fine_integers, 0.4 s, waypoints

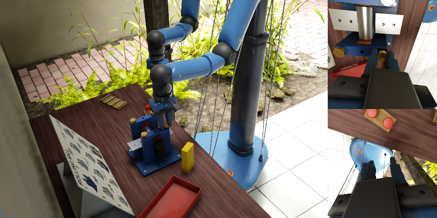R 418 -20 965, 0 0 -100, 50 -87 0, 35. L 558 290 980, -1 0 -100, -100 9 1, 23. Base. Camera 987 1169 1778, -35 -72 -60, -87 48 -7
41798,-2012,96458,30330,8123,-44,3457,55773,29024,97990,21089,-23186,-77,2285,0,0,0

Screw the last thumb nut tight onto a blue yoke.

41829,-2009,96443,30330,8124,-44,3457,55717,28973,97951,11391,-29211,-59,3785,1,-1,1
